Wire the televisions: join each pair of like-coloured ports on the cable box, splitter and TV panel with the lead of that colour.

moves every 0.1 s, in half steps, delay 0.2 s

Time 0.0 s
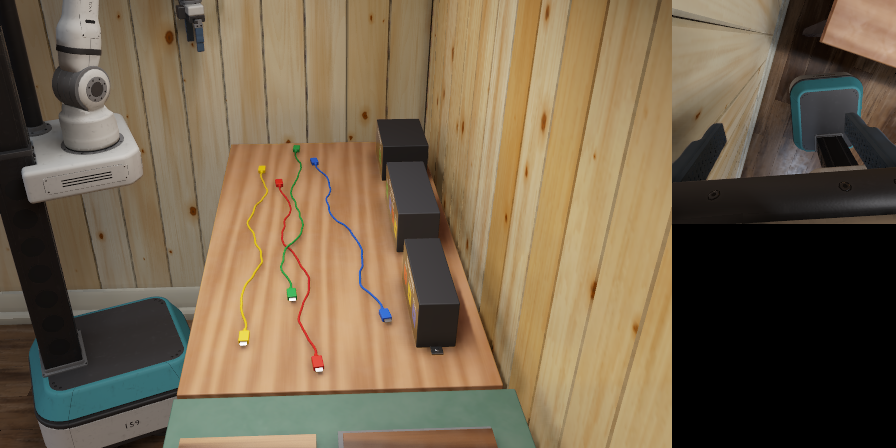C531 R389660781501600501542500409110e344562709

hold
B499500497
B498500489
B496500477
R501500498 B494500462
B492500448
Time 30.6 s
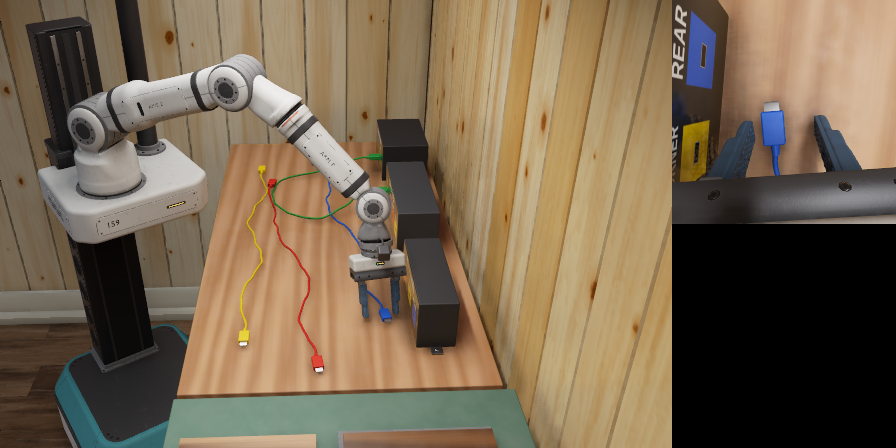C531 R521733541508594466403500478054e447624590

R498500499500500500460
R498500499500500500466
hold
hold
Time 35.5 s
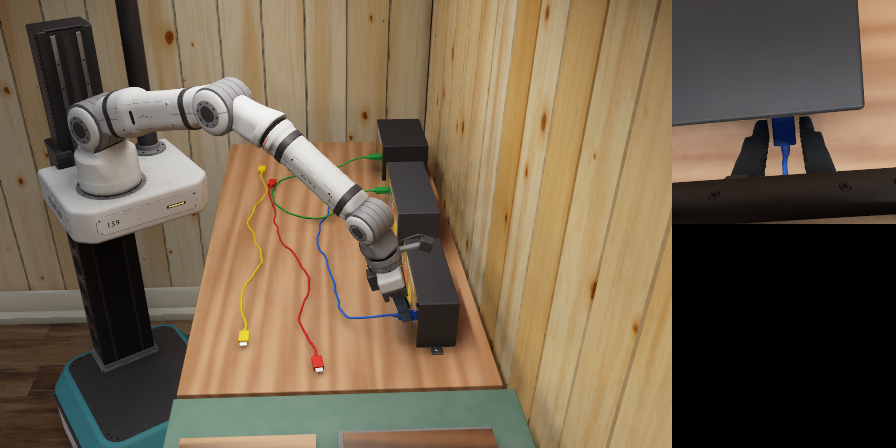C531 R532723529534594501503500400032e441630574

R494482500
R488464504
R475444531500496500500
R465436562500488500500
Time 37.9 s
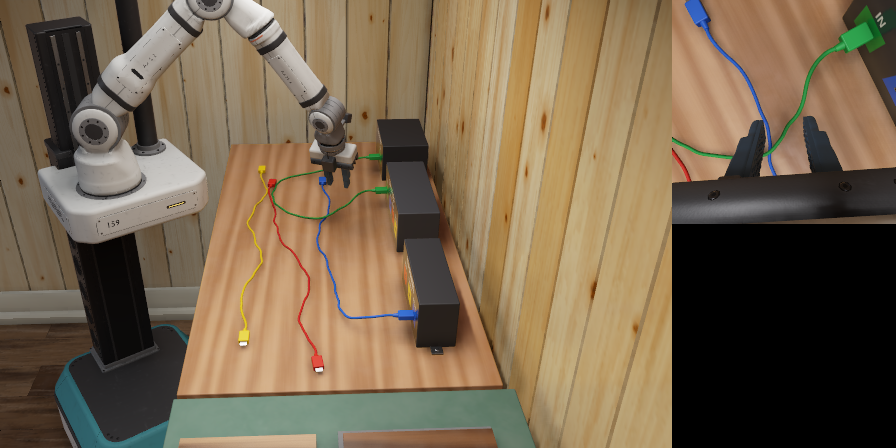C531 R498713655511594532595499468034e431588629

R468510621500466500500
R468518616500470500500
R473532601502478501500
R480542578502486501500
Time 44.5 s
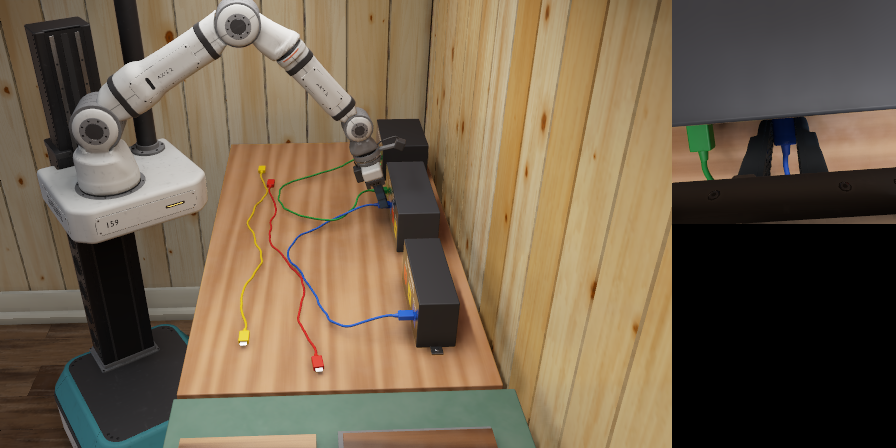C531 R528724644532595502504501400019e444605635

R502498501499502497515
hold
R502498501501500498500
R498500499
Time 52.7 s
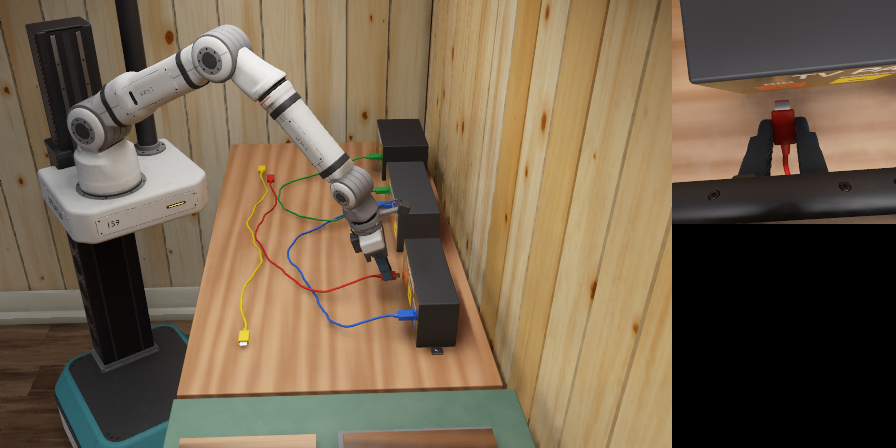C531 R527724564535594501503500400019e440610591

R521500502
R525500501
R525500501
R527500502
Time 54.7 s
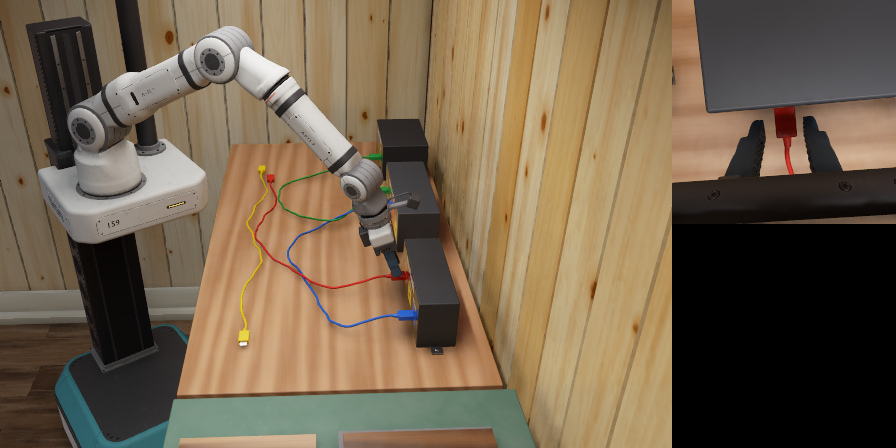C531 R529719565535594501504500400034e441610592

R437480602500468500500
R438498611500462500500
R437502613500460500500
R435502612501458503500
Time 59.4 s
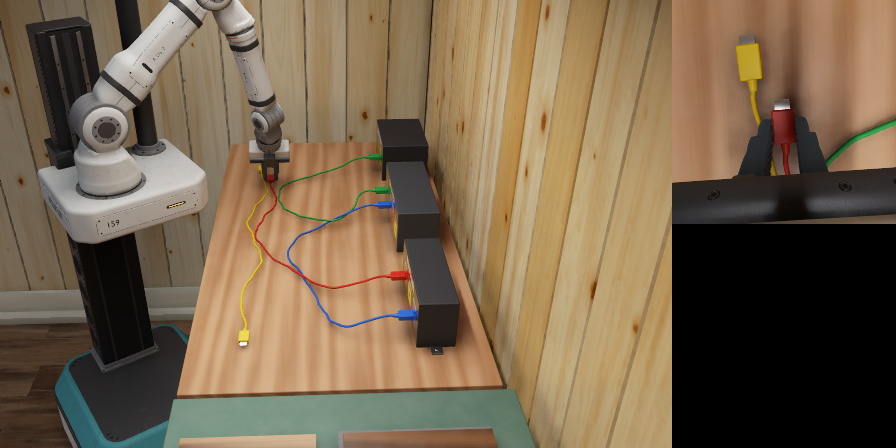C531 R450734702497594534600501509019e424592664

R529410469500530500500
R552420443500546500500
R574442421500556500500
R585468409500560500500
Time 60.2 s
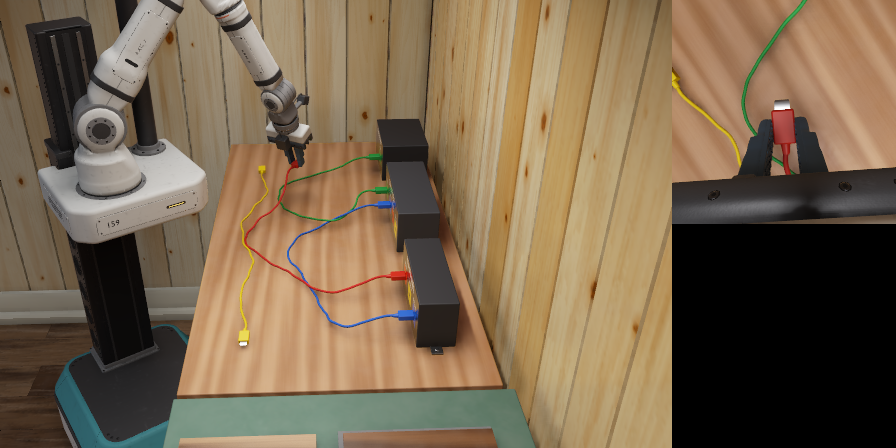C531 R475711674519594529583500445019e417578642

R586510400500560500500
R588514401498560499500
R586518400498562499500
R585528404498562499500
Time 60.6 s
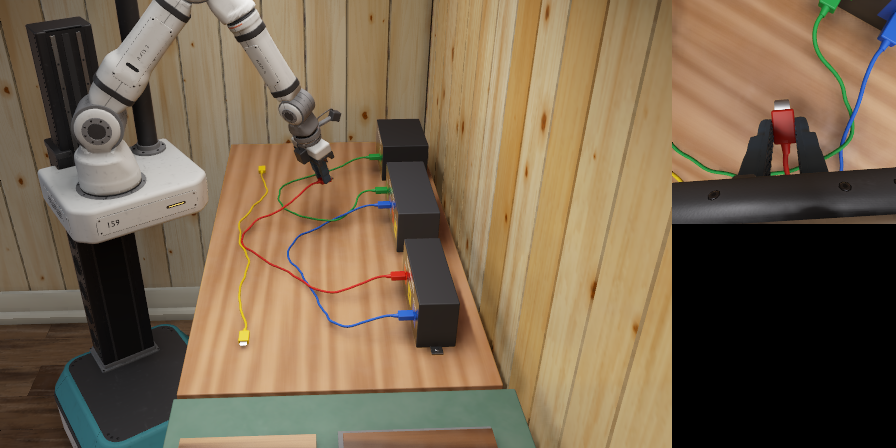C531 R492713654528594520555501417019e422581636

R582538412498558499500
R582542433499546497500
R579538456499530497500
R559524480500516500500
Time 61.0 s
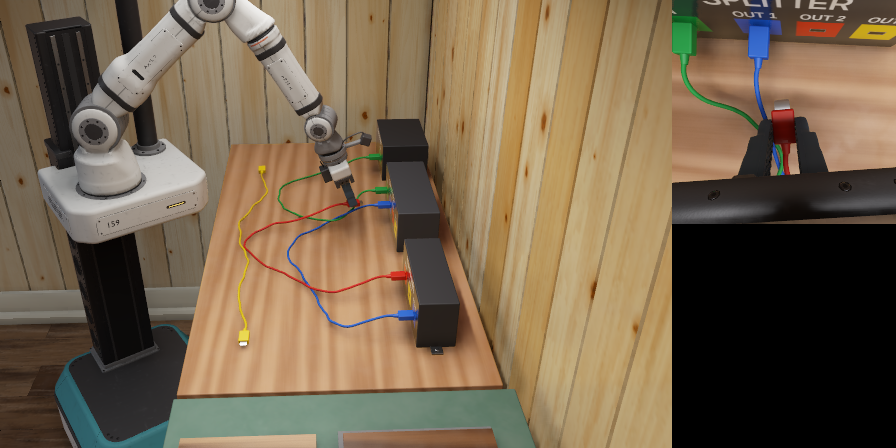C531 R510719634534594505514500401019e432589629

R538512496500506500500
R517504500
R506502502
hold
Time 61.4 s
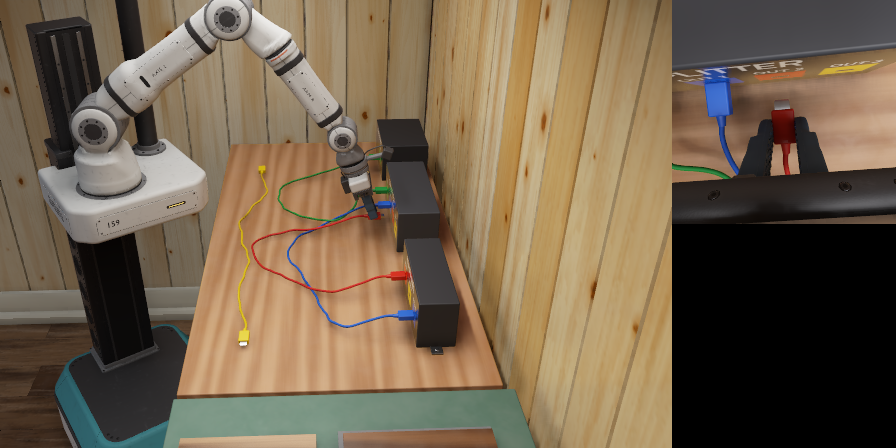C531 R521723629534594501503500400019e440598627

hold
hold
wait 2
R511500498
R522500498
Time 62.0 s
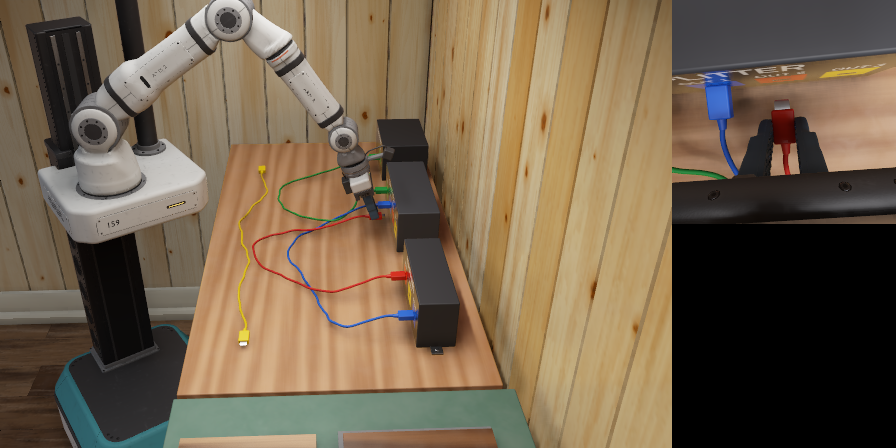C531 R522724630535594501504500400019e440599627

R526500499
R522500500
R521498502
R522498500
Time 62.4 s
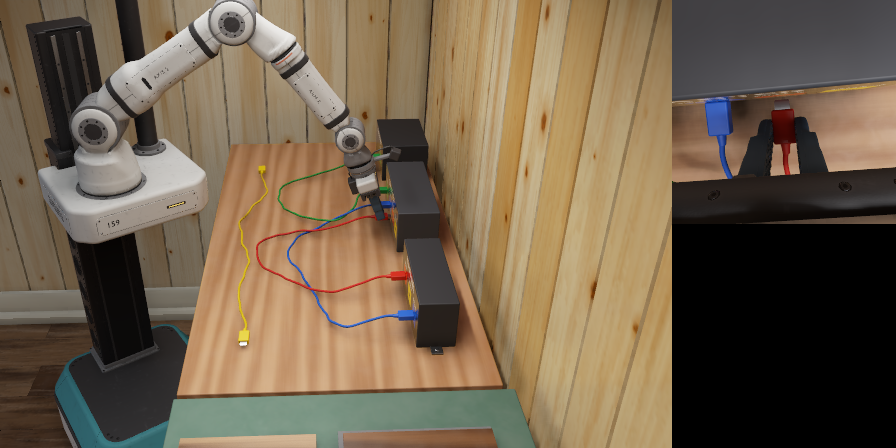C531 R526724629535594501504500400019e442601627

R525500501
R527500502
R525500501
hold
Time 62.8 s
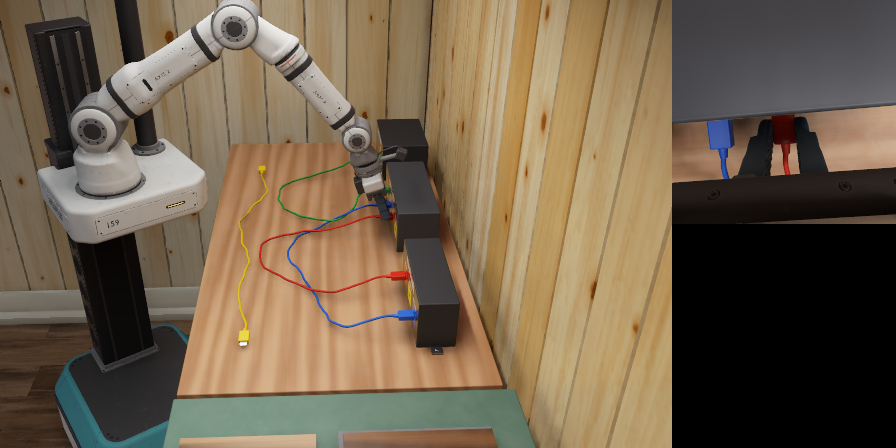C531 R529724629533594501504500400019e444604627

hold
R514498501
R504498500
R502498501
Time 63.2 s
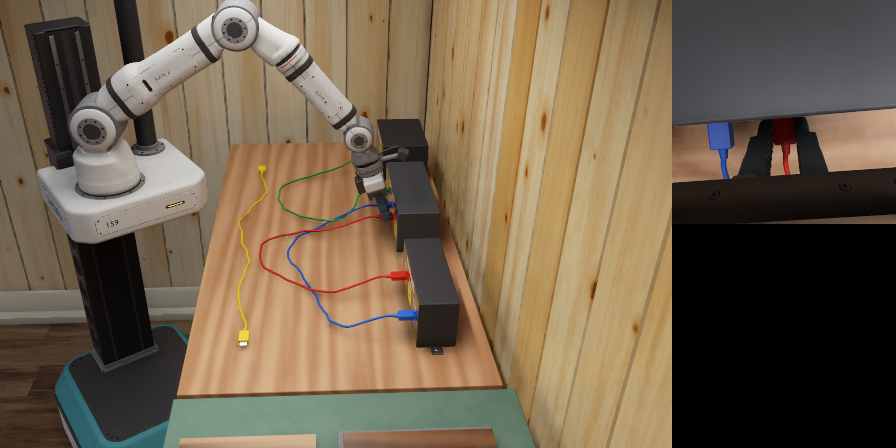C531 R529724629532595501504500400019e444604627

R502498501500502496515
hold
R502498501501500498500
hold
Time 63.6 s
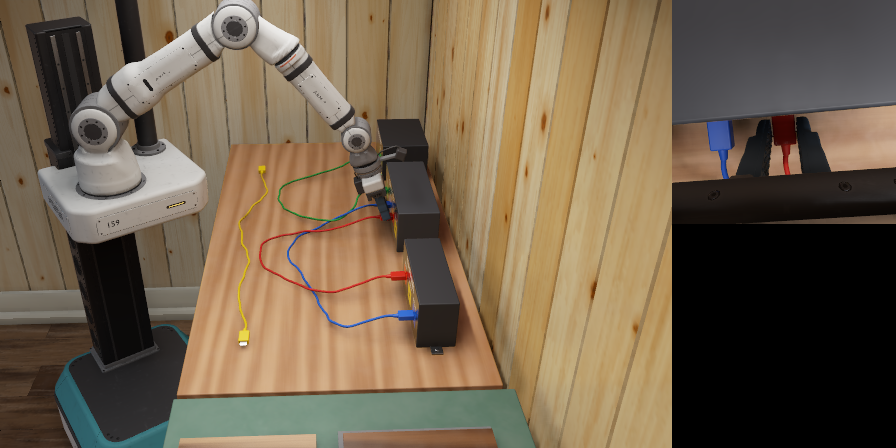C531 R529724629534594501503500400027e443603627

R498498499
R494484500
R487464495
R469444475500508500500
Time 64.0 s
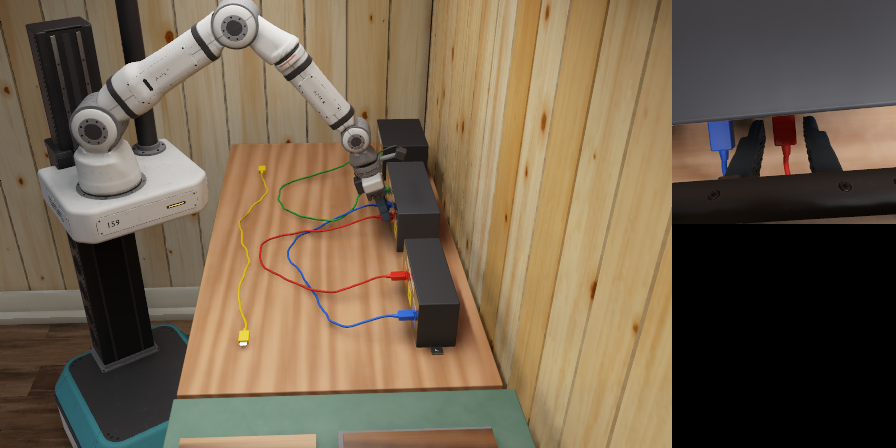C531 R529723629535594501503500400034e443603627

R449438450500518500500
R435456423500532500500
R429482406499542502500
R428498397499546502500
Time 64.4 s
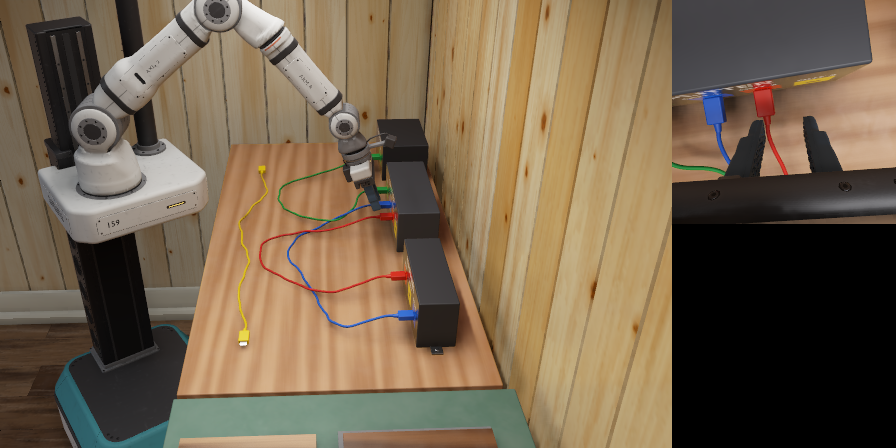C531 R520712622535594498494500400034e436593625

R430502393499546502500
R428504393499548502500
R427504394500548500500
R427504394500548500500
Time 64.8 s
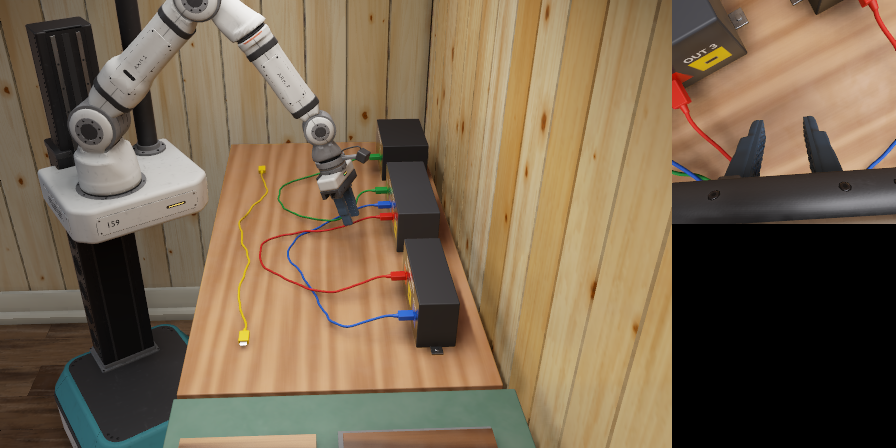C531 R504711599532594487460500408034e428586617

R427502394499548502500
R427502394499546502500
R428502397497546501500
R428502397497548501500
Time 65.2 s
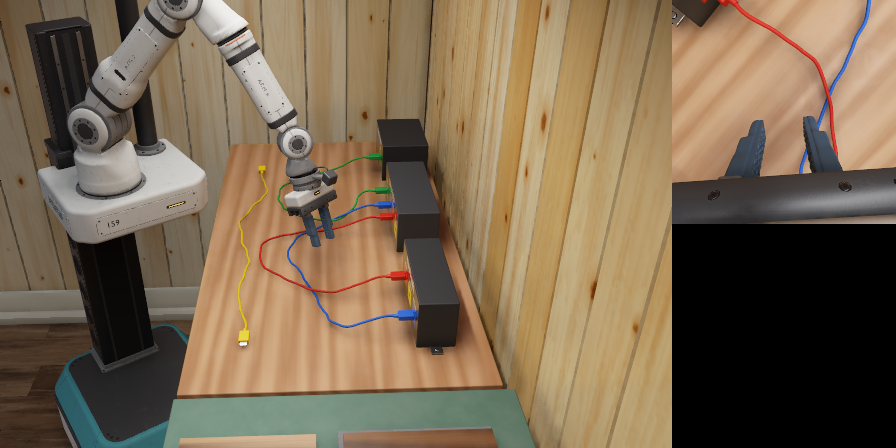C531 R488712576525594477430501428034e422582608

R429504395500548500500
R427504394500548500500
R425504396499548502500
R428510399499546502500
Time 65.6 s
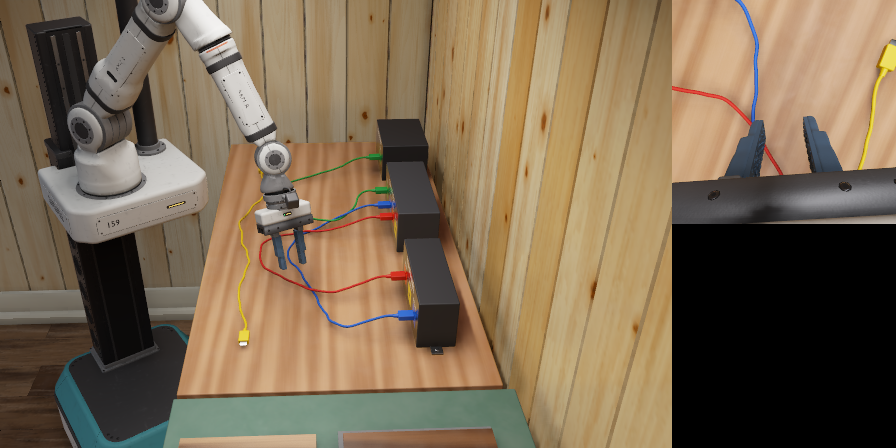C531 R472713553515594470410501457034e417582597

R430520404499544502500
R440534417499532502500
R453540434498520499500
R471536459498510499500
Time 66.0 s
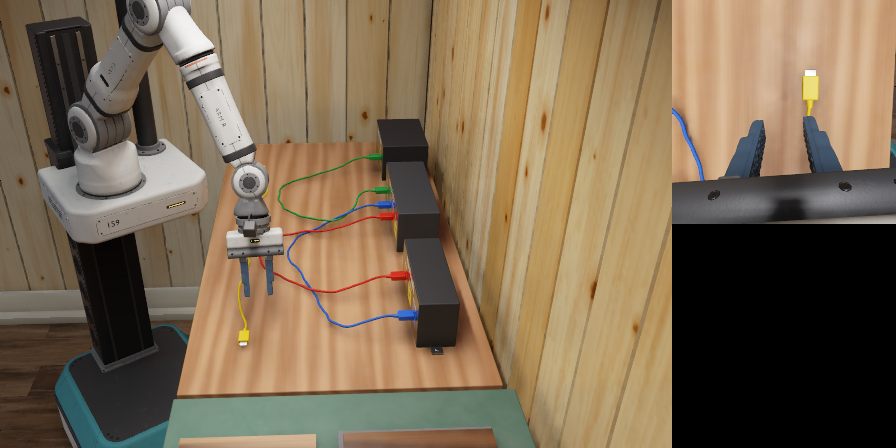C531 R456716532504594466401500490034e413584586

R485526477
R495512492
hold
hold
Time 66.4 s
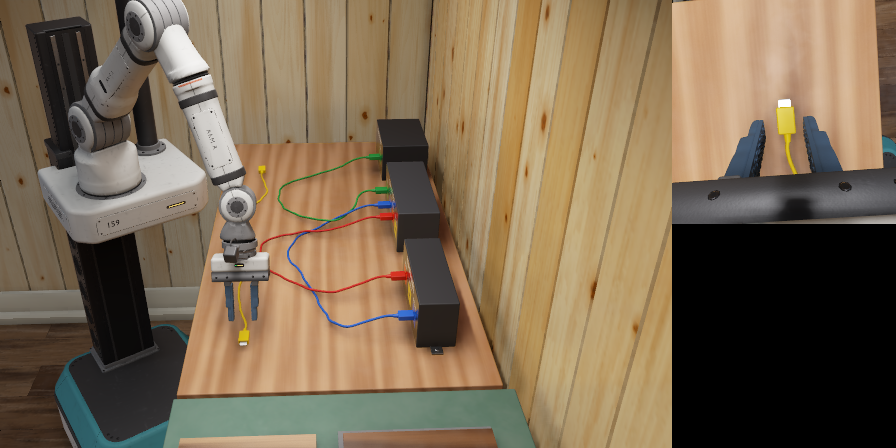C531 R450723524502594466400500496034e413589577

R500500500
R500502500
R500512500
R500524500
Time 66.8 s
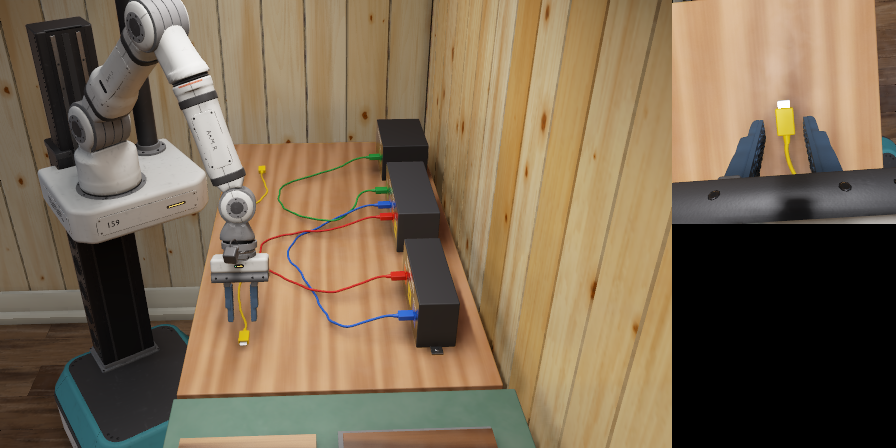C531 R450723524502594466400500496034e413590577

R500536500
R500542500502498501500
R500536500
R498524499
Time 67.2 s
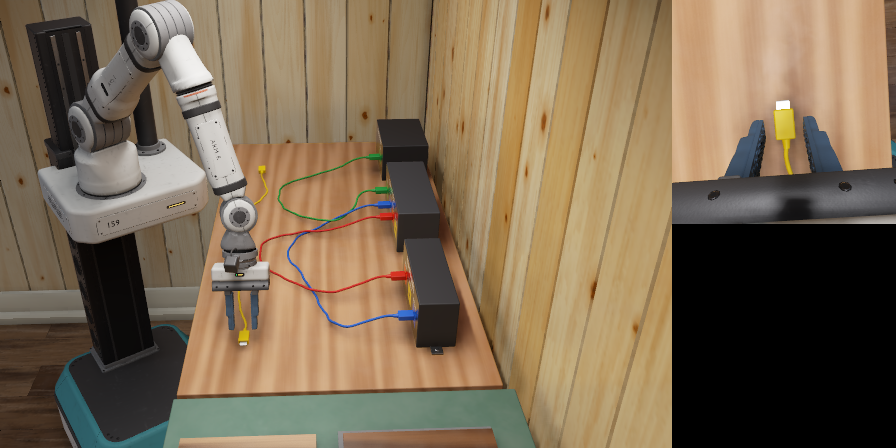C531 R450730524502594466400500495034e415593575

R500510500
hold
hold
R500498500500500500465
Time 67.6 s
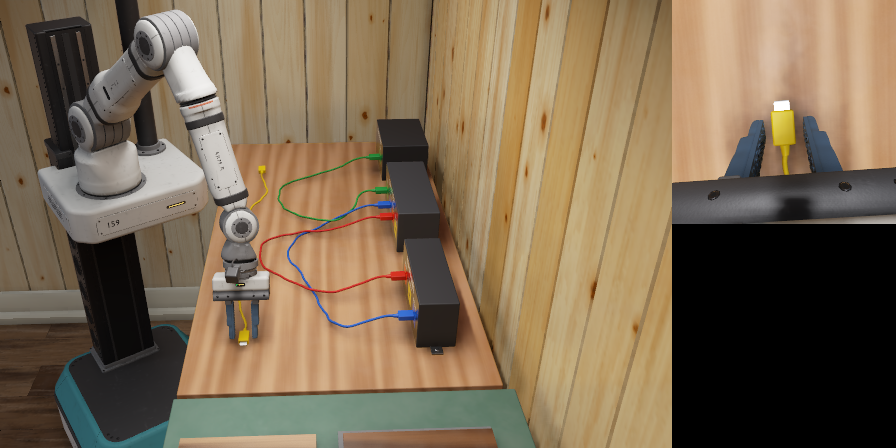C531 R450734524502594466400500495034e418597572

R500500500
hold
hold
hold
hold
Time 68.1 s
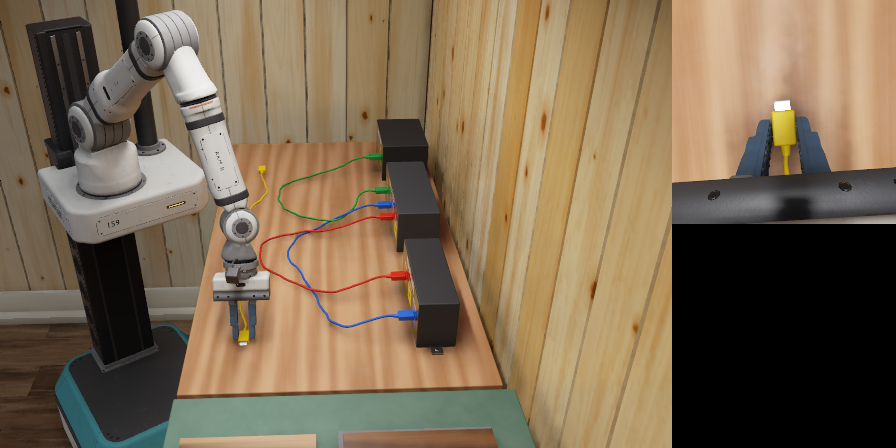C531 R450734524502594466400500495021e418597572

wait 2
R500482500
R502460501498496499500
R513432505500480500500
R532412510500464500500
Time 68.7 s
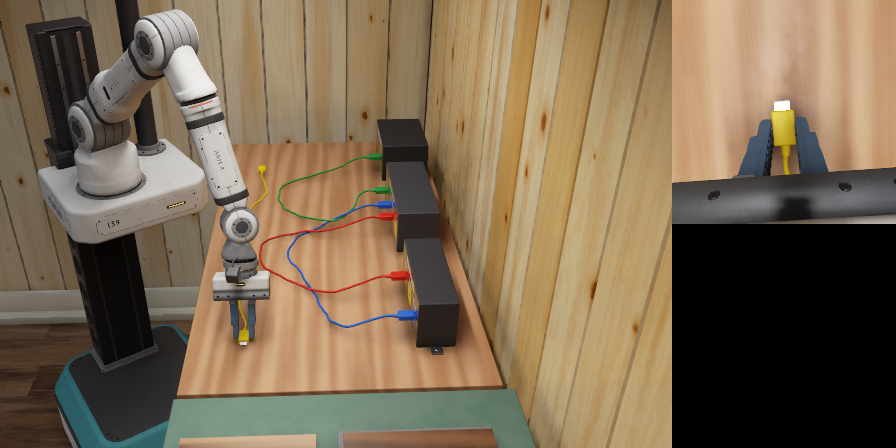C531 R450733523502594466400500495019e417596573

R563420520500448500500
R587440530502438501500
R605466534502434501500
R610486538500432500500
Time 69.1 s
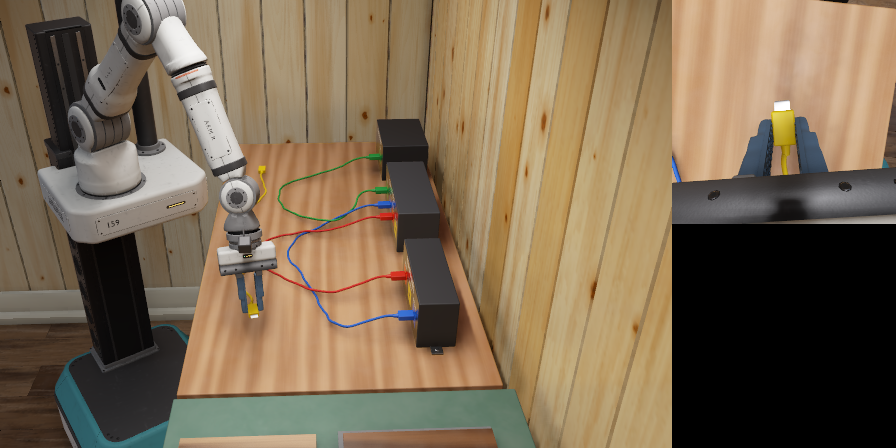C531 R458717526510594467405500470019e412586580

R611500541500432500500
R611508541500434500500
R611518541501434498500
R609524540503432499500
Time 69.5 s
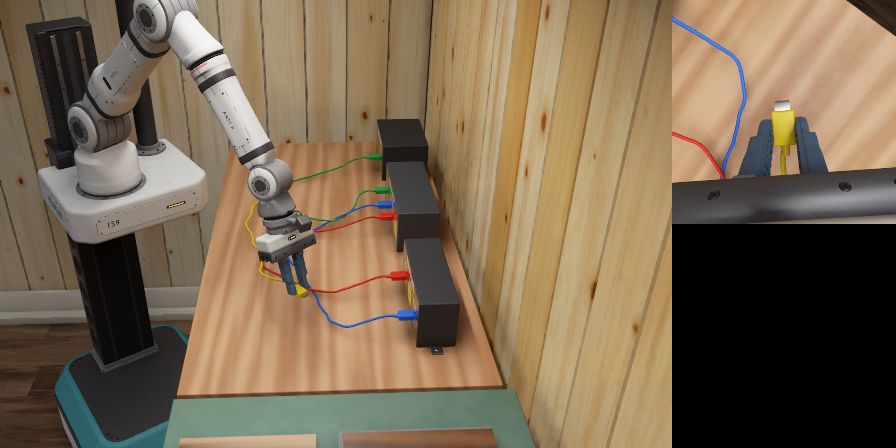C531 R481712534523594476431499428019e417588584

R605534539502432501500
R600540537500436500500
R592538529501448498500
R581532519501462498500
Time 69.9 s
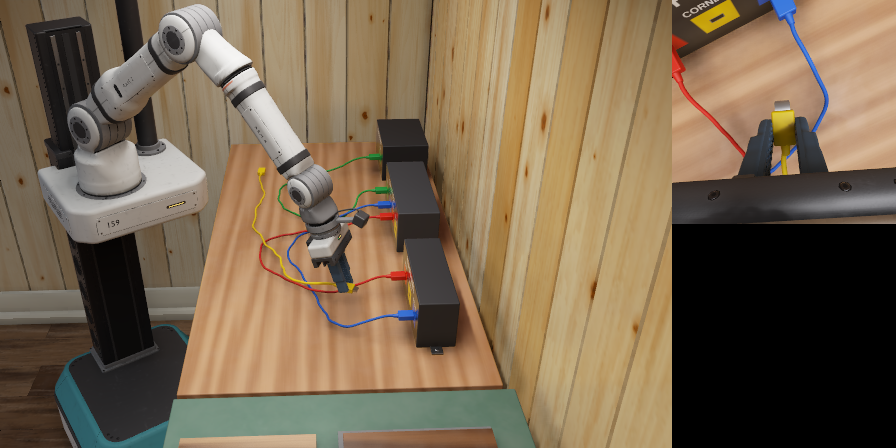C531 R505717542531595491474500403019e428599583

R558522510500478500500
R535512503
R514502501
hold
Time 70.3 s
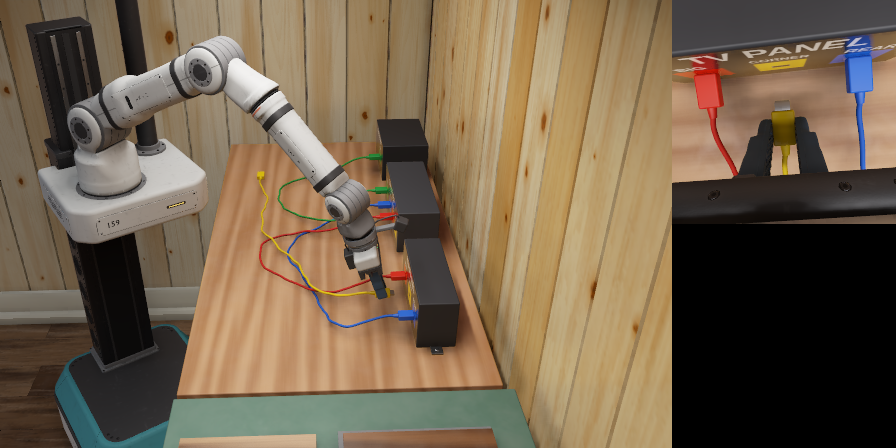C531 R523724547532595501503500400019e438613582

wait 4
R500500500
hold
hold
R512500496
R526500495
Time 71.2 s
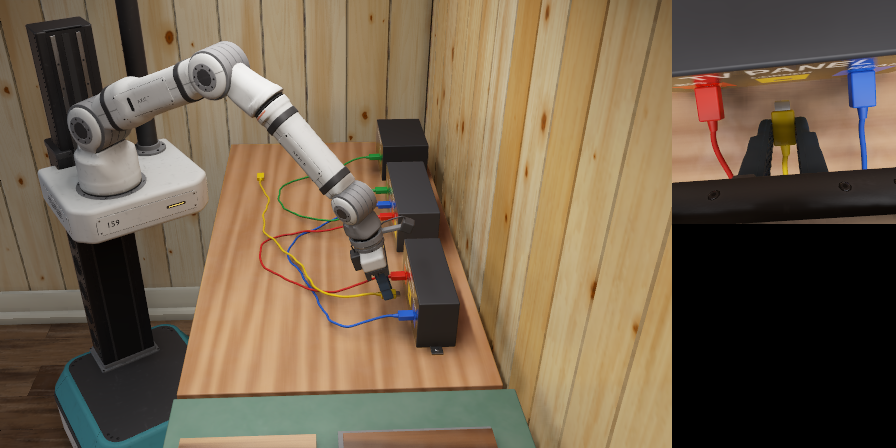C531 R525724547532595501503500400019e439615583

R527500498
R521498502
R518498503
R521500502
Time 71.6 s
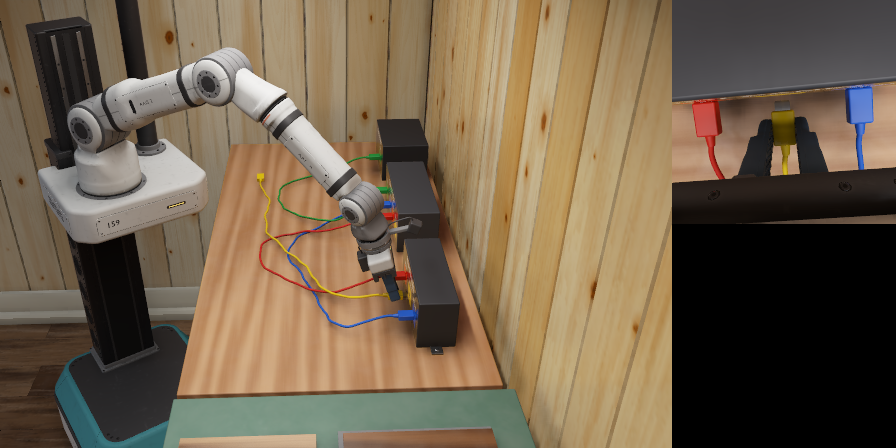C531 R529724546532595501503500400019e441618582

R525500501
R525500501
R525500501
hold
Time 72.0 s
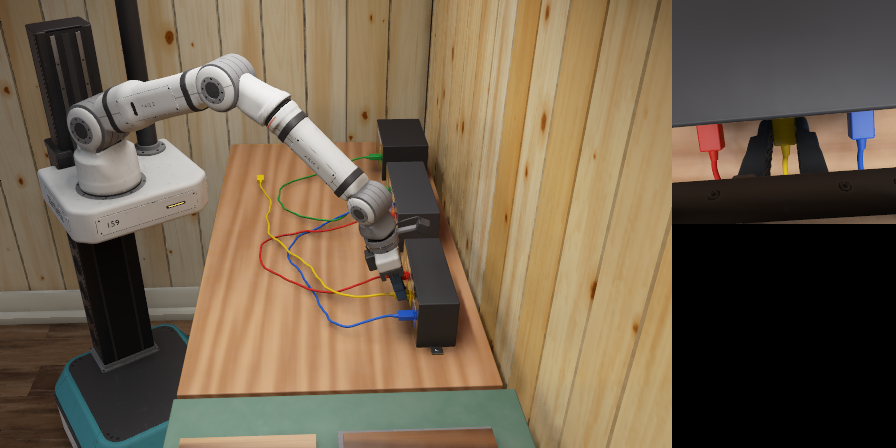C531 R532724547531595501504500400020e443622583

hold
R525500501
R519500501
R508500501
R502500501
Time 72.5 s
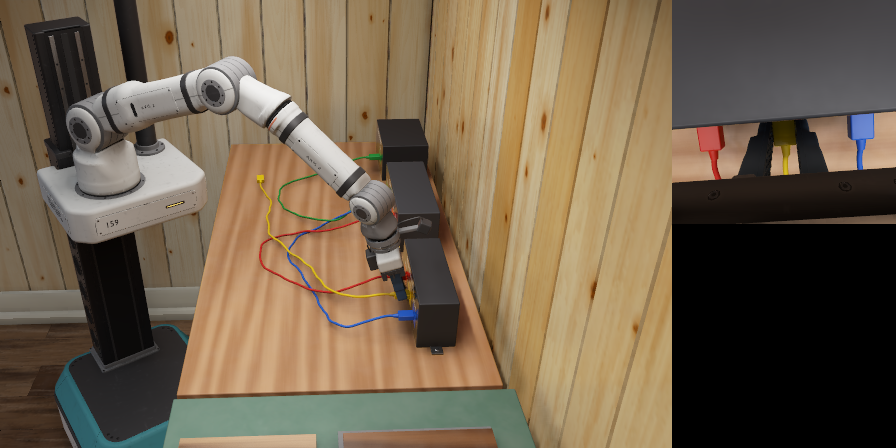C531 R532724547530595502504500400019e443623583

hold
R502500501499500497515
hold
hold
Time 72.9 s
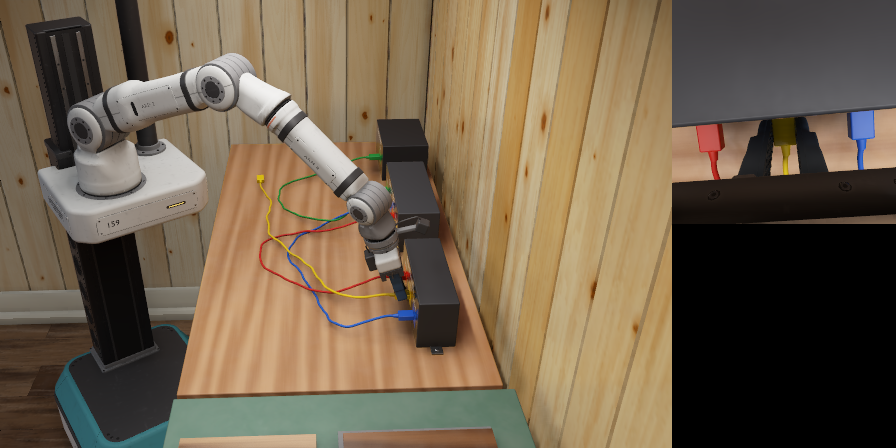C531 R532724547532595501503500400019e442621583

hold
R496488499
R492472499
R478452513500498500500
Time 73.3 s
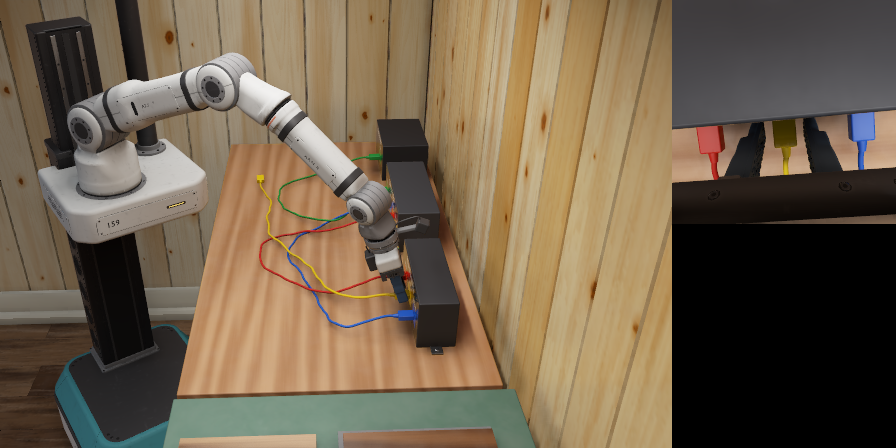C531 R532724547533594501504499400034e442621583

R457436539500492500500
R443442570500482500500
R436468598502472501500
R438492611502466501500
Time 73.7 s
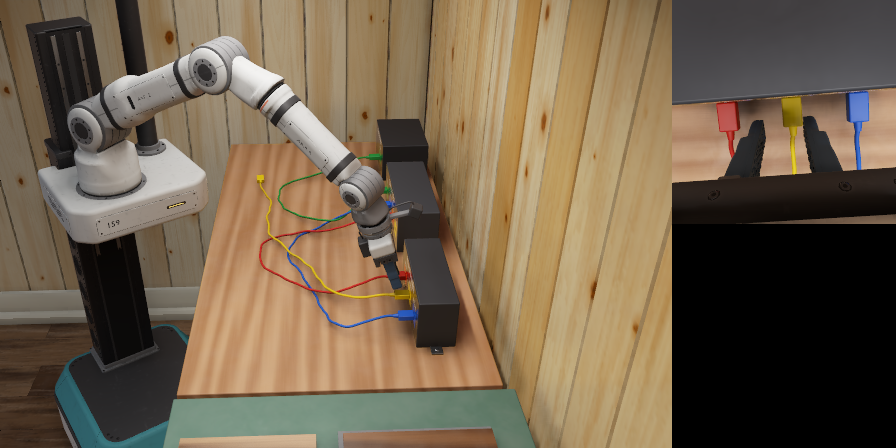C531 R527715550533594501506499400034e438610586

R436500615500464500500
R435502616500462500500
R433502616502462501500
R436502615502462501500
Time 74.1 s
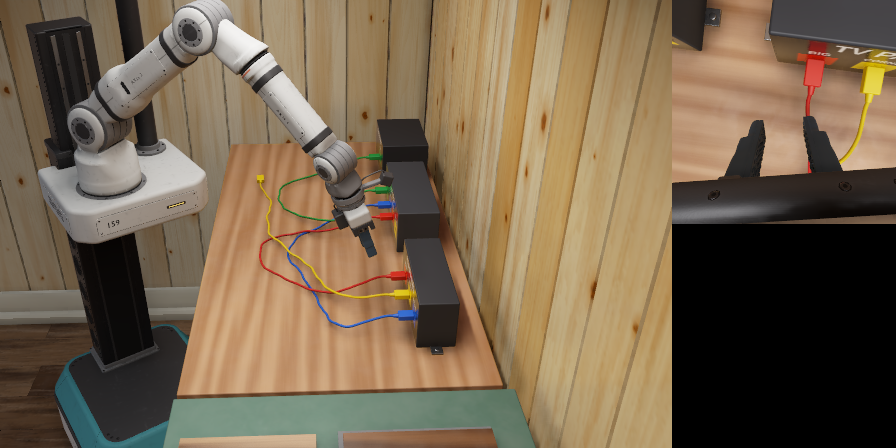C531 R514711573532594509529499404034e431595595

R436502615502460501500
R436502615502460501500
R436502615500462500500
R434502614500462500500
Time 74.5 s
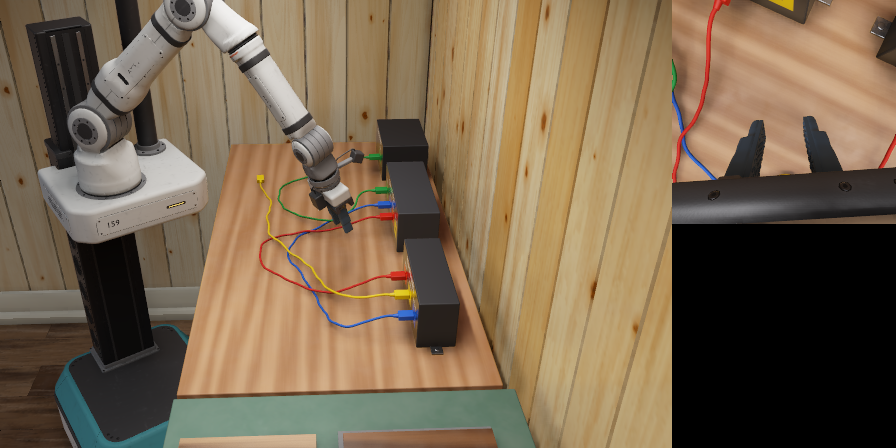C531 R500712599528594518556499417034e426586606

R434502614502462501500
R435502612502462501500
R435502612501462503500
R435502612502462501500
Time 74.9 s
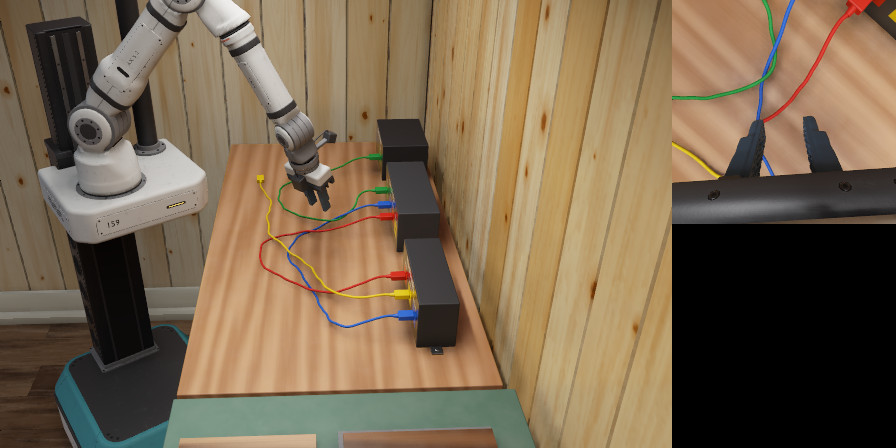C531 R486712624522594525577499436034e421580617

R435502612502460501500
R435502612502460501500
R435502612502462501500
R435502612502462501500
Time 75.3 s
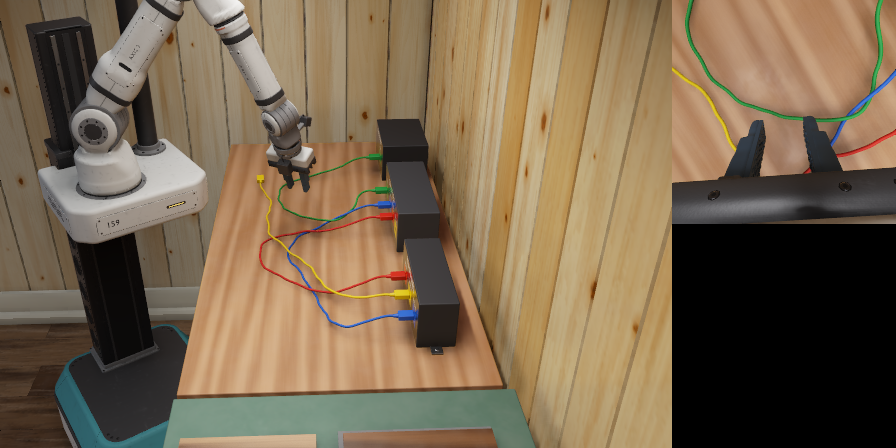C531 R472713649514594531592499461034e418577629

R437500613502462501500
R438504611500464500500
R436514610500466500500
R441526602502472501500
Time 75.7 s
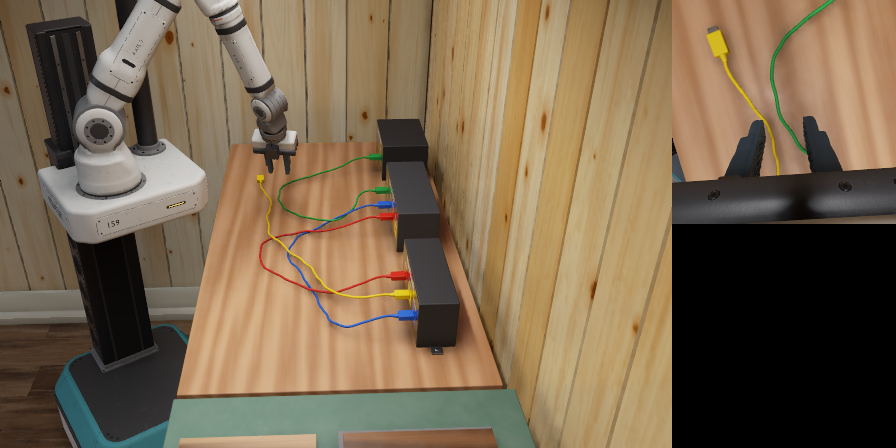C531 R458713674504594534599500490034e414576642

R452538584502480501500
R465540562502490501500
R481534538
R493520517
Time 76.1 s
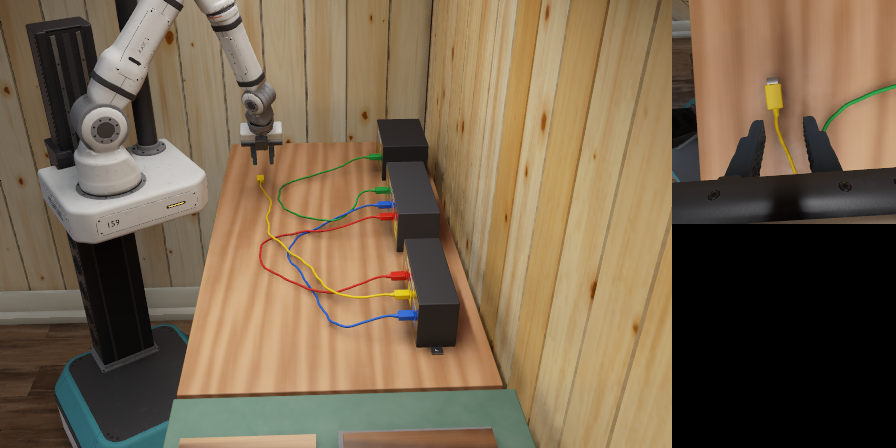C531 R445719696497594533599500511034e413580656

R498508506
hold
hold
hold
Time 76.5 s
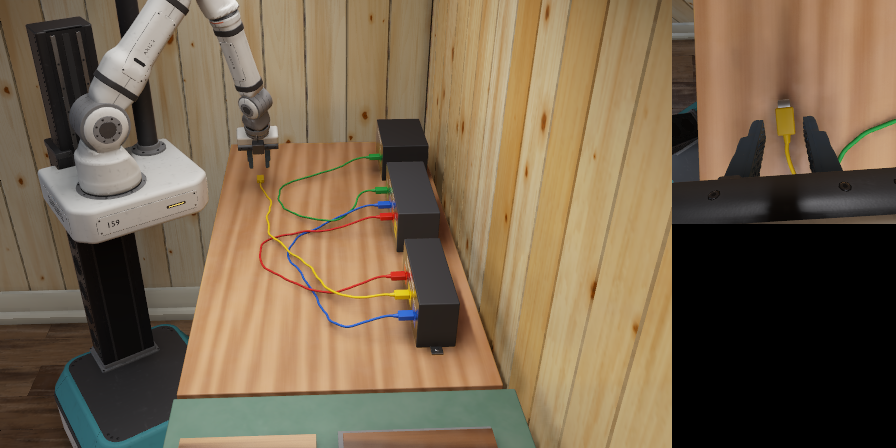C531 R442724701496594534599500512034e415583661

R502510501
R502524501500498500500
R502536501
R500542500
